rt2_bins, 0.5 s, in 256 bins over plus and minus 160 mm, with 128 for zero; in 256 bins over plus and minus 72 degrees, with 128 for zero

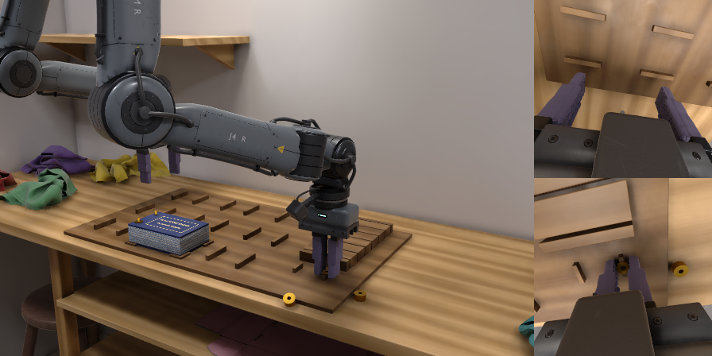R 349 -248 28, 0 0 -100, 45 -89 0, 17. L 243 310 90, 1 0 -100, -89 -45 -1, 94. Base. Camera -214 -990 452, 49 83 -27, 86 -51 0

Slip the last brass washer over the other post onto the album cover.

0 122 141 171 128 128 128 226 128 128 128 128 128 128 0 128 128 128
